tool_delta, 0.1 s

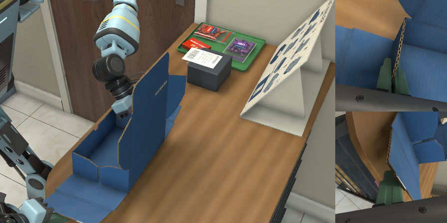R -243 862 573, 53 58 62, 43 -81 40, 0. L -62 897 896, 50 80 -34, -36 -17 -92, 3. Base. Camera 923, 0 68 73, 100 0 0

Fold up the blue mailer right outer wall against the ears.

R500501500500500499500 L499500501500500500498 B500500500
